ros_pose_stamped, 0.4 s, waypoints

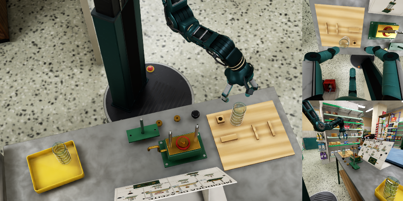R 495 -218 276, 3 -8 -100, -98 -19 -1, 78, tips 0 -47 152, 41 24 152, -41 24 152. Base. Camera 599 -1050 1668, -23 42 -88, 90 42 -4
pose: {position: {x: 0.4946, y: -0.2184, z: 0.2761}, orientation: {x: 0.772, y: -0.634, z: 0.037, w: 0.022}}
gripper: {position: 0.0777}
thumb: {thumb_x: 0.0000, thumb_y: -0.0470, thumb_z: 0.1523}
index: {index_x: 0.0408, index_y: 0.0236, index_z: 0.1522}
middle: {middle_x: -0.0409, middle_y: 0.0236, middle_z: 0.1523}
base: {forward: 0.0000, left: 0.0000, turn_left: 0.000}

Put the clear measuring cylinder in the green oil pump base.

pose: {position: {x: 0.5273, y: -0.1941, z: 0.1936}, orientation: {x: 0.783, y: -0.623, z: 0.001, w: 0.002}}
gripper: {position: 0.0756}
thumb: {thumb_x: 0.0000, thumb_y: -0.0460, thumb_z: 0.1523}
index: {index_x: 0.0398, index_y: 0.0236, index_z: 0.1522}
middle: {middle_x: -0.0399, middle_y: 0.0236, middle_z: 0.1523}
